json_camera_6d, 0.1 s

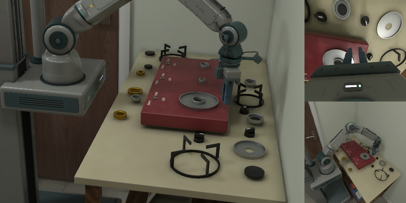R 245 -8 1671, -4 91 42, 11 42 -90, 20. Base. Camera 1627, 3 -90 -42
{"arm": {"position": [0.245, -0.008, 1.671], "rotation": [0.994, -0.011, 0.113, 0.107, 0.423, -0.900], "gripper": 0.020}, "base": [0.000, 0.000, 0.000]}

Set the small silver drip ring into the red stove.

{"arm": {"position": [0.274, 0.024, 1.635], "rotation": [0.994, -0.015, 0.111, 0.107, 0.421, -0.901], "gripper": 0.020}, "base": [0.000, 0.000, 0.000]}
